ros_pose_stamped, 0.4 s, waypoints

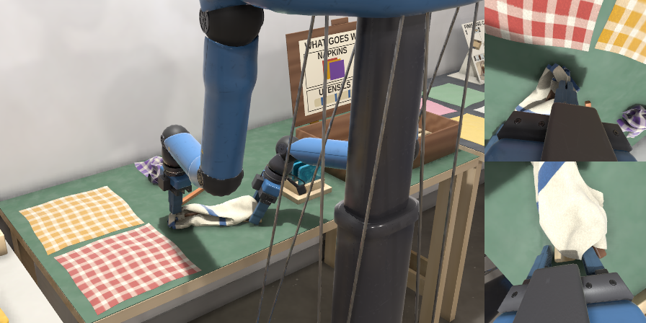R 374 -55 817, 23 37 -90, 85 -53 0, 58. L 493 135 848, 11 1 -99, 99 0 11, 2. Base. Camera -818 840 1678, 74 -53 -42, -59 -81 -1
right_pose: {position: {x: 0.3742, y: -0.0552, z: 0.8174}, orientation: {x: -0.853, y: -0.471, z: -0.197, w: 0.110}}
right_gripper: {position: 0.0578}
left_pose: {position: {x: 0.4930, y: 0.1353, z: 0.8475}, orientation: {x: 0.706, y: 0.707, z: 0.041, w: 0.036}}
left_gripper: {position: 0.0020}
base: {forward: 0.0000, left: 0.0000, turn_left: 0.000}

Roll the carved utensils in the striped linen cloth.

right_pose: {position: {x: 0.3743, y: -0.0552, z: 0.8173}, orientation: {x: -0.852, y: -0.472, z: -0.197, w: 0.111}}
right_gripper: {position: 0.0500}
left_pose: {position: {x: 0.4928, y: 0.1357, z: 0.8471}, orientation: {x: 0.706, y: 0.707, z: 0.040, w: 0.036}}
left_gripper: {position: 0.0031}
base: {forward: 0.0001, left: -0.0003, turn_left: 0.000}
